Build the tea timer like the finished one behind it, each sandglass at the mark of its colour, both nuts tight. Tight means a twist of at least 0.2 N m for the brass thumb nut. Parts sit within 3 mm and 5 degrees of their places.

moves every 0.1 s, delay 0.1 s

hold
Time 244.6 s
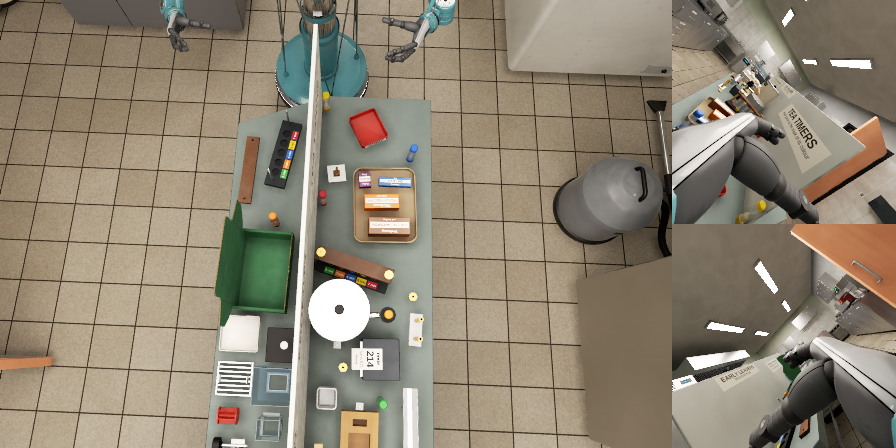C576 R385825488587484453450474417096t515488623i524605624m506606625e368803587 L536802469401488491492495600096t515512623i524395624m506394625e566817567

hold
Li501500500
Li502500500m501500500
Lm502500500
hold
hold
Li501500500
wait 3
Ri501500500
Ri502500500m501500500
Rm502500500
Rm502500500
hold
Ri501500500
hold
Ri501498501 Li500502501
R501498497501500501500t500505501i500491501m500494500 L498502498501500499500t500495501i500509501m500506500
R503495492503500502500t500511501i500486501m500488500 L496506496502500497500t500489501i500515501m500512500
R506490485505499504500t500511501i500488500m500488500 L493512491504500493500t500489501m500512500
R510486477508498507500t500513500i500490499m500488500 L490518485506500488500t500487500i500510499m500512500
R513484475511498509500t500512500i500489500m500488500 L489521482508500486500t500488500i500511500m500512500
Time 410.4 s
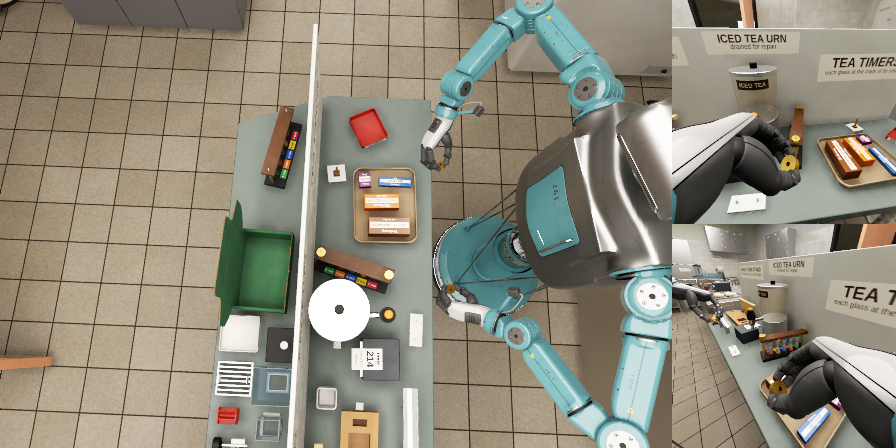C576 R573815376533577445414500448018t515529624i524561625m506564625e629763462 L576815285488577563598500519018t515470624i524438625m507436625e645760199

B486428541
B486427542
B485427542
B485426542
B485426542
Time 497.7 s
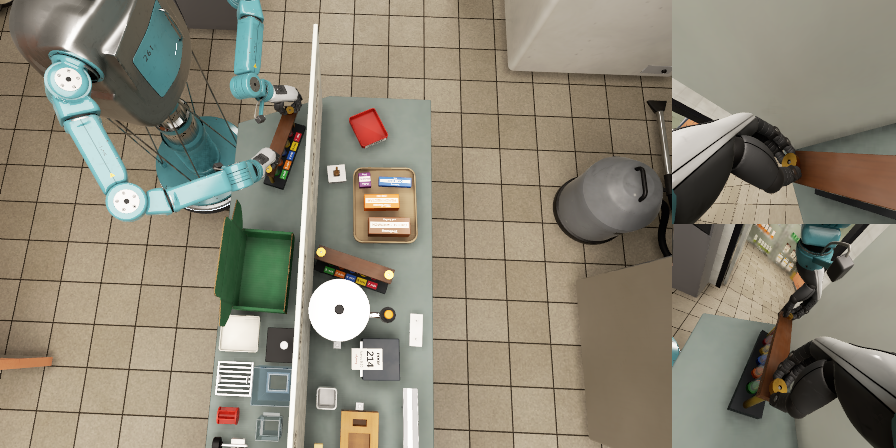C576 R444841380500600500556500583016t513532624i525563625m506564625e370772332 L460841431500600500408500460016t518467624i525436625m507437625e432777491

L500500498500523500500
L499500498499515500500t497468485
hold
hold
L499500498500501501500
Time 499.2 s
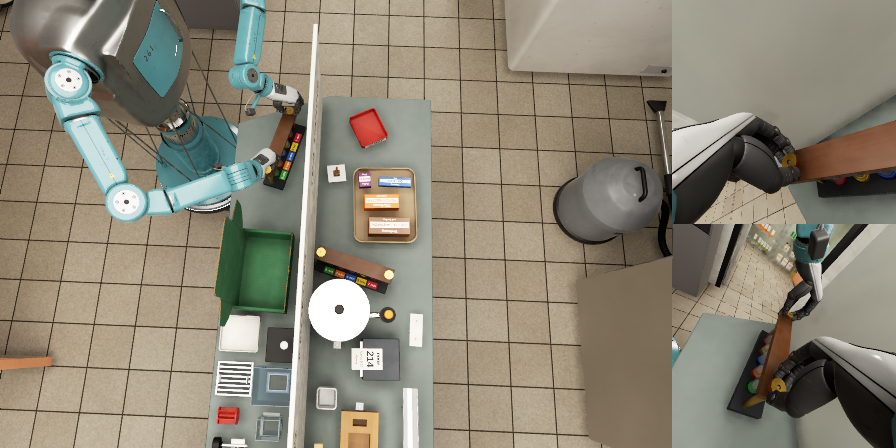C576 R444841379500600500557500583016t518531624i524563625m506562624e370772331 L460841430501600500401501488016t517467624i526436625m507437625e435775498

L500499500500519501500
L499500499500515501500
hold
Rt502534484
L500499499499501500500
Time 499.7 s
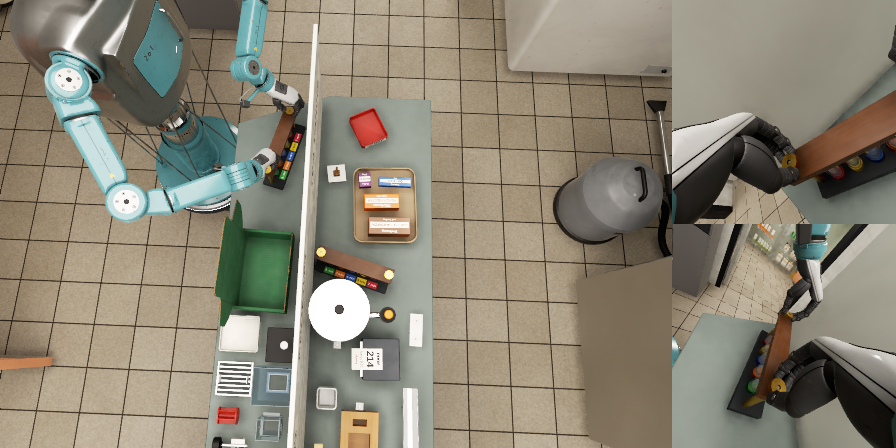C576 R444841379500600500557500582016t517531624i524563625m506562624e369772331 L460841431500600501400500510016t515467624i526436625m507436626e437773504

hold
hold
Rt501533485
L500500498
Le501496498
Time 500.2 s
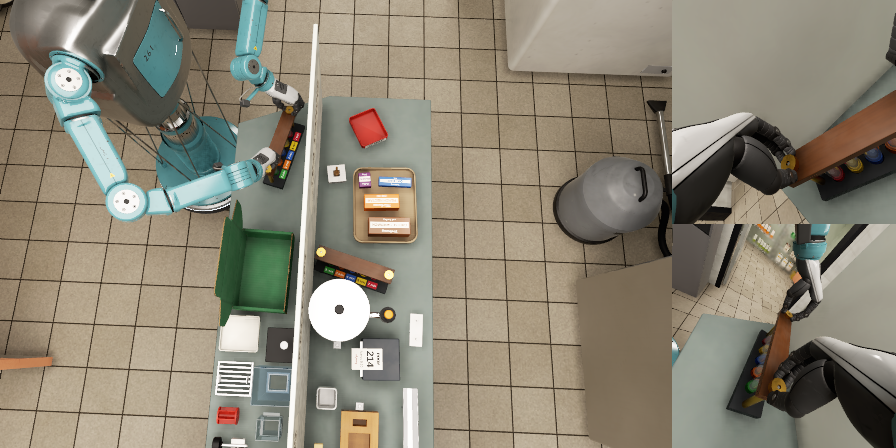C576 R444840380500600500557500583016t517532624i524564625m506562625e370773331 L459841431500600500401500510016t511468624i525438625m507436626e437773504

Lt505467486
hold
L501500499500504500500
L501500499500513500500t506467485
L501500499500520500500
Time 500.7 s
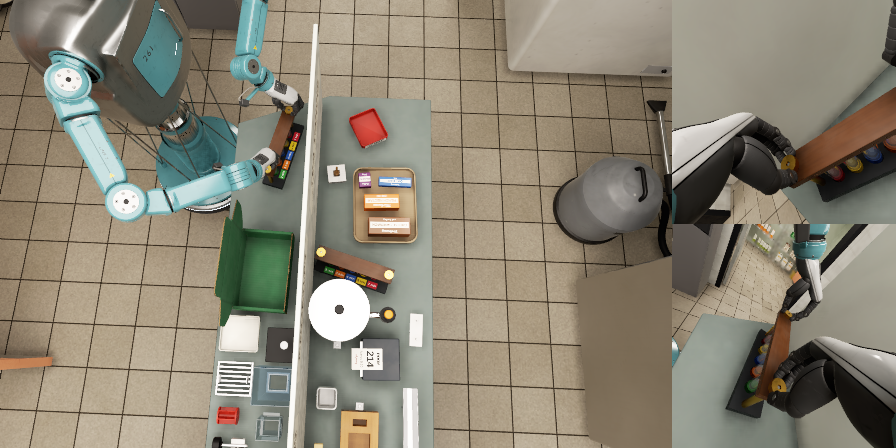C576 R444840380500600500557500582016t516532624i524563625m506562625e370772331 L459840431500600500401500514016t511468624i525439625m507436626e437772504

L501500499500523500500
L501500499499520500500
L501500498499511500500t505466484
Rt500533485
L501500497500501500500
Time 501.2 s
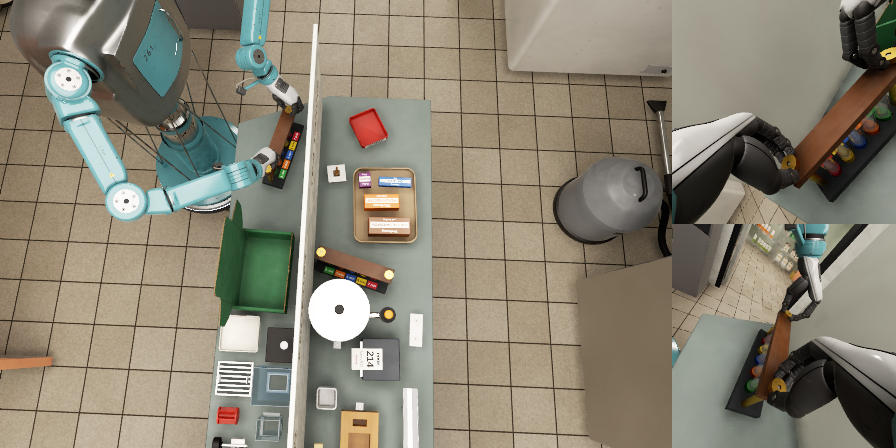C576 R444840380500600500557500582016t516532624i524563625m506562625e370772331 L459840431500600500409500542016t514469624i525439625m507437625e439770511

hold
hold
Lt505466484
hold
R501501501500500500500
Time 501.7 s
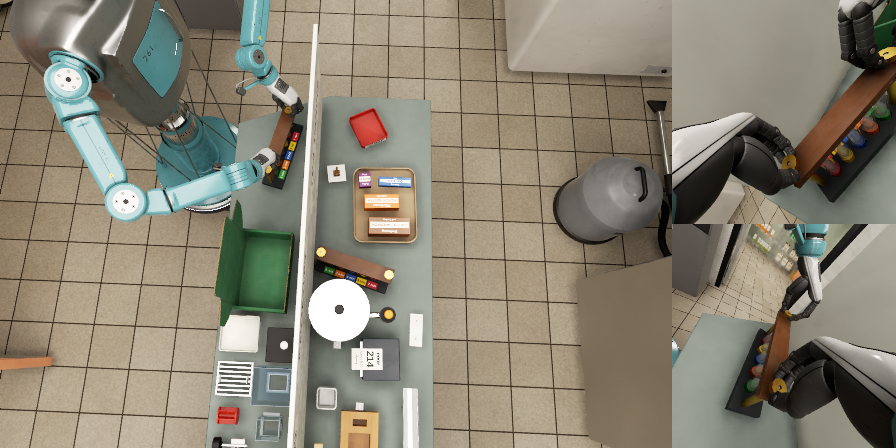C576 R444840379500600500557500582016t514532624i524563625m506563625e369772331 L459840431500600500409500542016t514469624i525439625m507438625e439769511

hold
L501500499500503500500
L501500499500515500500e502492508
L501500499499523500500
L501500499499517500500t503465485m498515493
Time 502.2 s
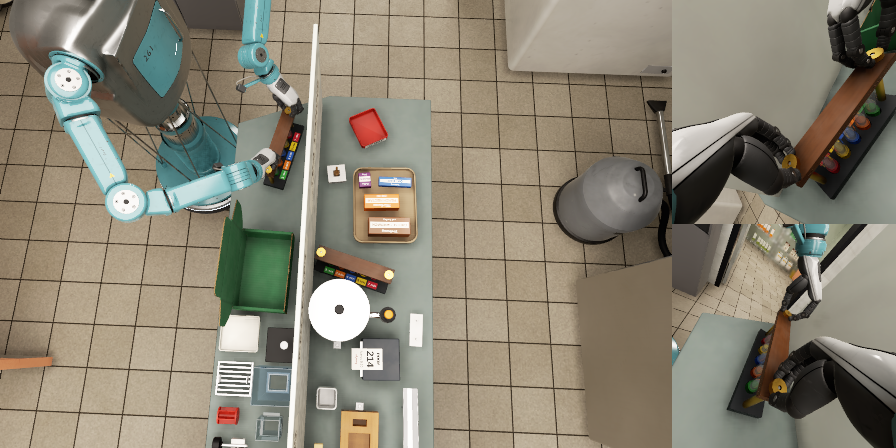C576 R444841379500600500557500582016t514532624i524563625m506563625e369772331 L459841431500600501415499553016t517469624i525438625m507439625e439768513

L500499498
L500499498500502500500
R500500501500500500500
hold
Lt499466484i496519492
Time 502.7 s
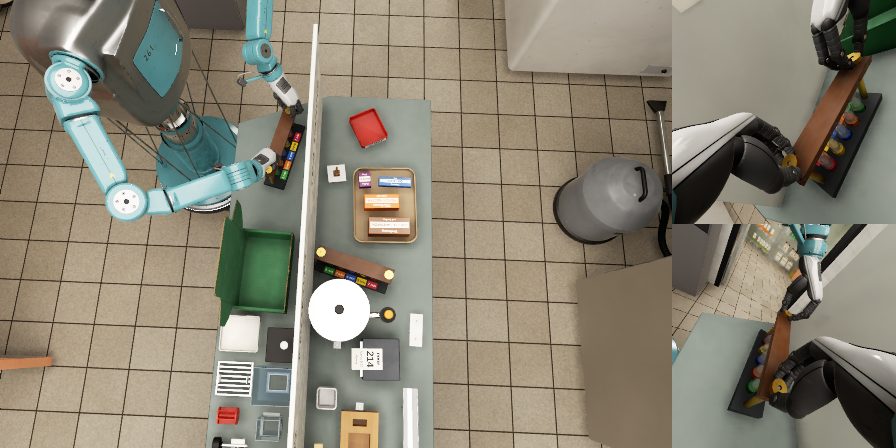C576 R444841379500600500557500582016t513532624i524563625m506563625e370772331 L460841431500600500422500562015t519469624i525437625m505439625e439767515

hold
hold
hold
hold
R500500500500509500500 L499499498499498500500
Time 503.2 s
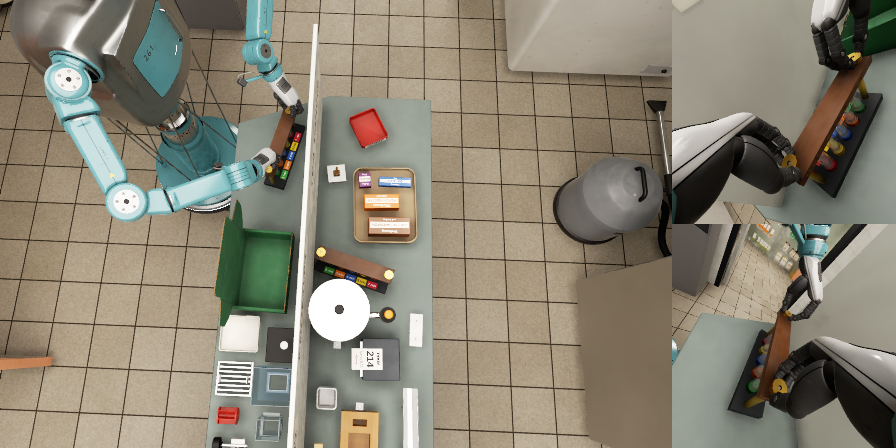C576 R444841380500600500557500582016t513532624i524563625m506563625e369772331 L460841431500600500422500562015t518469624i525438625m505439625e439767515

R500500500500518500500t505532485 L499499498499495500500
R500500500500523500500 L499499498500493500500t499466485i496518493
R500500500500522500500 L499499498500493500500
R500499500500514500500t510532485m500483493
R500499499500506500500
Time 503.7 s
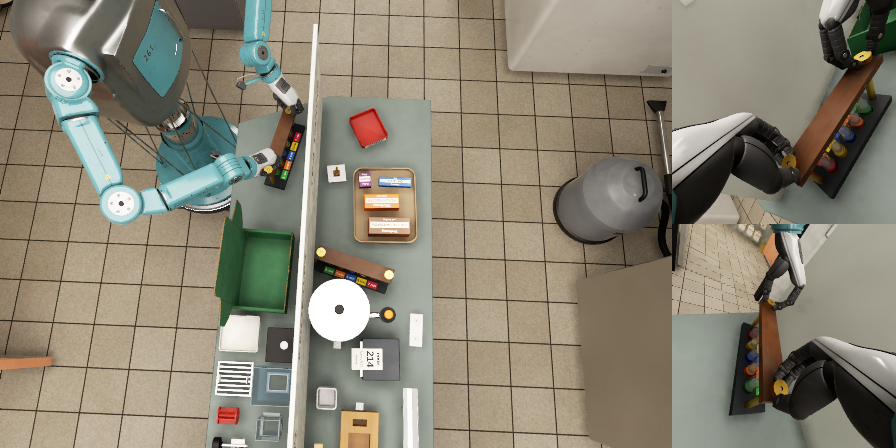C576 R444841380500600500579500561016t508532623i524562625m506564625e366772330 L459841431500600500416500555016t516468624i524438625m505438625e439768514

hold
Rt513533485
hold
hold
hold
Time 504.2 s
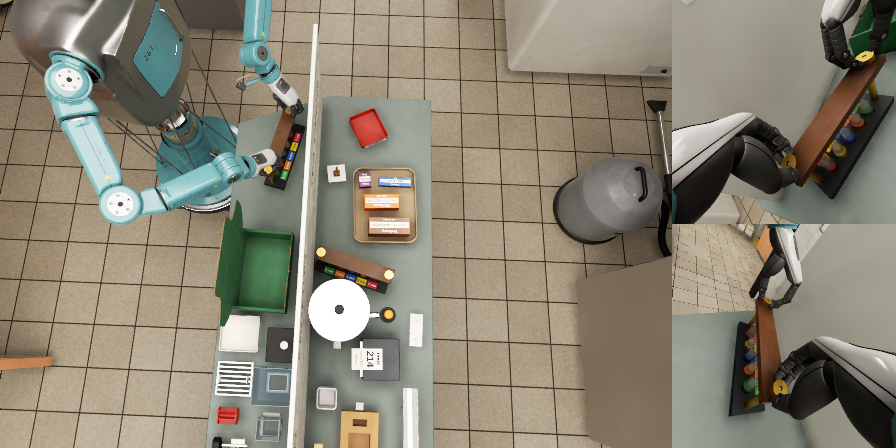C576 R444841380500600500581500559016t509532623i524562625m507564625e366772330 L460841431500600500416500554016t515468624i524437625m505438625e439768514

Rt513533485m499484493
Lt500466484m501515493
hold
hold
R500500500500507500500 L499500499500500500500
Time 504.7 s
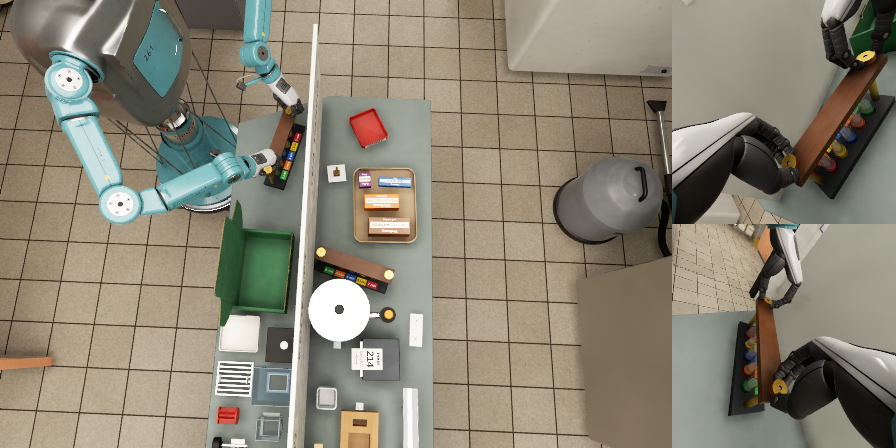C576 R444841380500600500580500559017t512532624i524563625m507564625e366772330 L460841431500600500416500554016t515468624i524437625m506438625e439768514

R500500500500515500500t512534484i497482493
R499500500500519500500
R499500500500518500500
R500500501500511500500
hold
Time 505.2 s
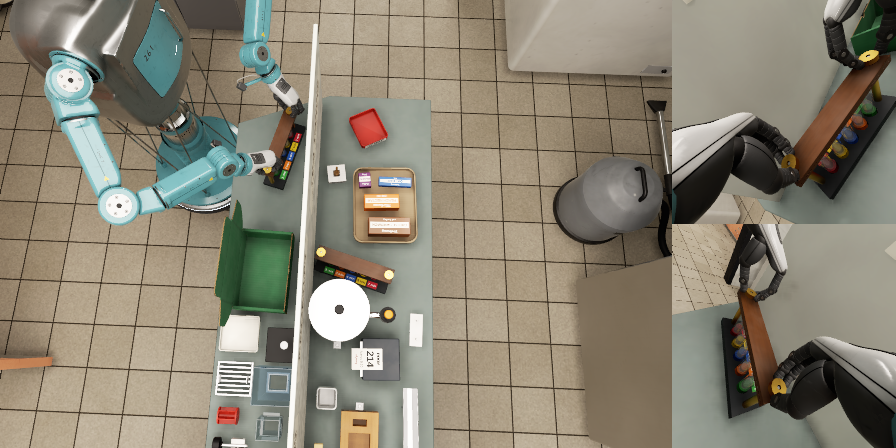C576 R444841380500600500592500538016t511532624i524562625m507563625e364774330 L460841431500600500415500553016t515468624i524437625m506437625e439768514

Rt514534484
hold
hold
hold
hold
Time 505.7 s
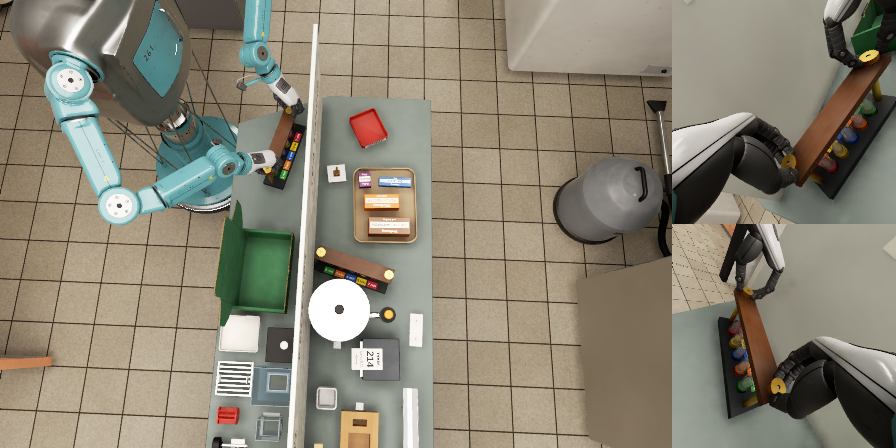C576 R444841380500600500593500537016t513531624i524563625m507562625e364774330 L460841431500600500415500553016t514468624i524437625m506437625e439768514

hold
hold
R500500501500510500500
R500500501500519500500
R500500501501523500500e502509504
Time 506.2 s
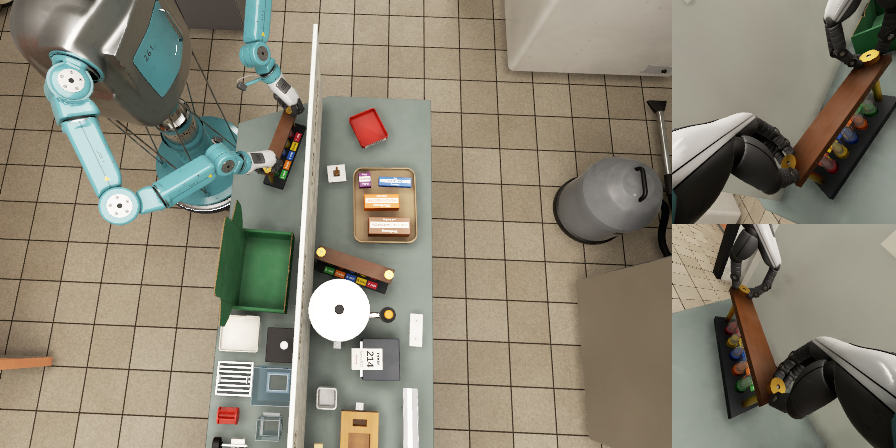C576 R444841380500600499596500529016t513531624i524563625m507562625e364775330 L460841431500600500415500553016t514468624i524437625m506437625e439768514

R500500501501522500500t514535483i496481492m499487494
R500500501500515500500
hold
R501499502500502500500m499491496
hold
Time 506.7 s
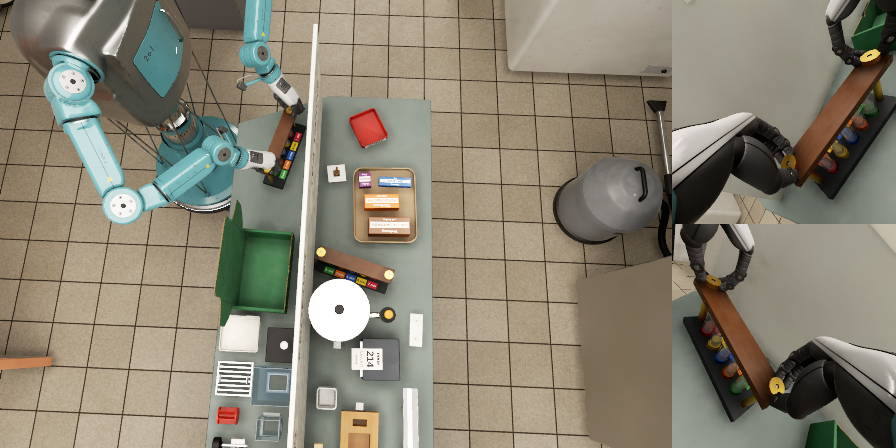C576 R443841379500600500600500504015t512532624i523564625m507559624e364778331 L460841431500600500415500553016t514468624i524438625m506437626e439768514

hold
hold
hold
Lt503467485
Rt515534483
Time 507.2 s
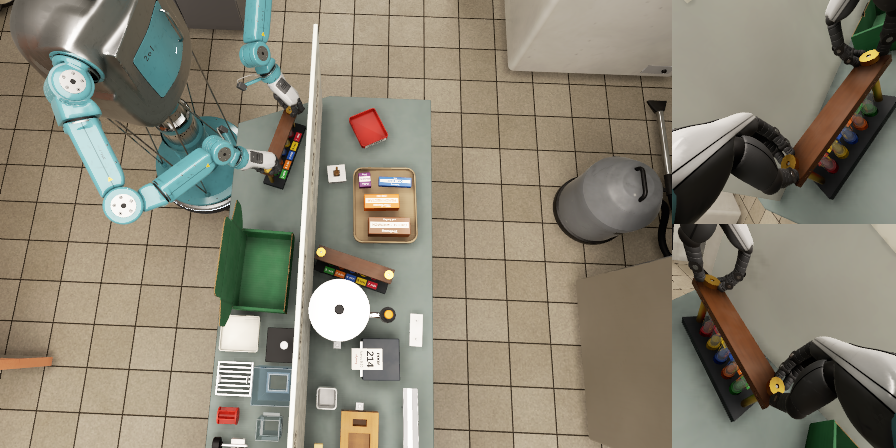C576 R444841379500600500600500504015t513532624i523564625m506559624e364778331 L460841431500600500415500553016t514468624i524438625m506437626e439769514

R500500502
R500500502500509500500
R500500502500521500500
R501500502501520500500
R501499504501510500500i498478491m500496498
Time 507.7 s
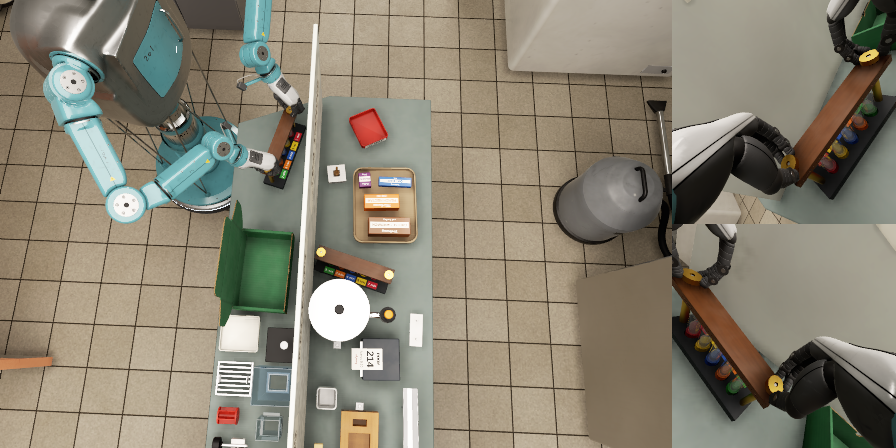C576 R443841378500600499599500486011t515533623i522565625m506555622e365780333 L460841431500600500415500553016t514468624i524438625m506437626e439768514

Ri499477491m500499500
R501499506t512531485m500501501
hold
hold
Rt511530486m500494497
hold
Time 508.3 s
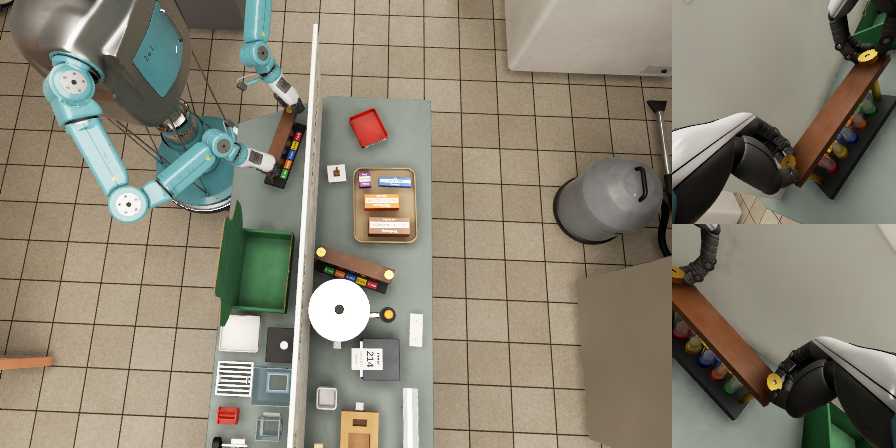C576 R443841378500600499598499481010t516535623i524565625m506554622e366782334 L460841431500600500415500553016t514468624i524438625m506437626e439768514

hold
hold
hold
Lt504466485i497519493
hold
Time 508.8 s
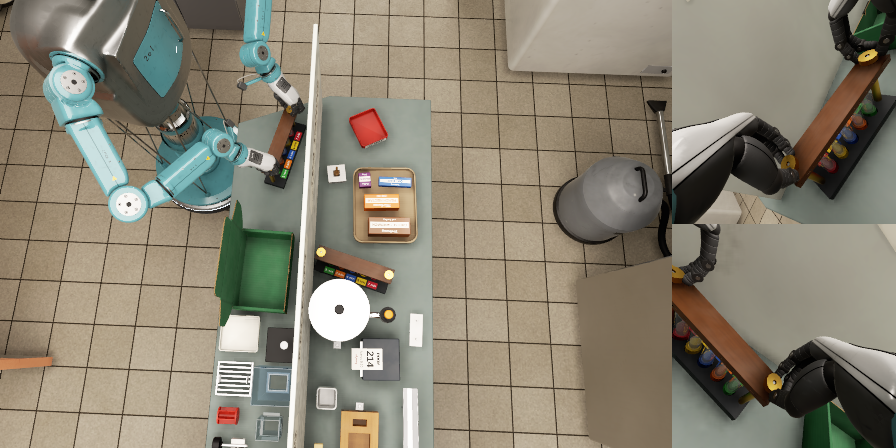C576 R444841378500600499598499481007t516535623i524565625m506548619e366782334 L460841431500600500415500553016t514469624i524438625m506437626e439768514

hold
hold
hold
hold
hold
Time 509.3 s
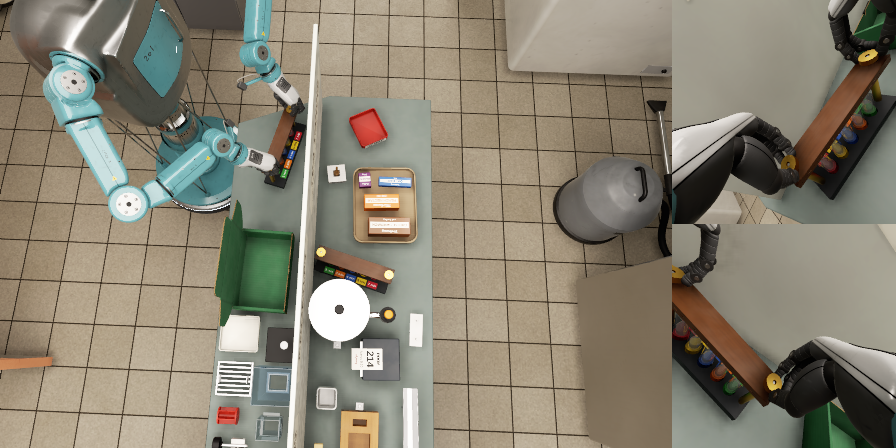C576 R444841378500600499598499481007t516535623i524565625m506548619e366782334 L460841431500600501415500553016t513469624i525440625m506437625e439768514

Lt506466484i495517492
hold
hold
hold
hold
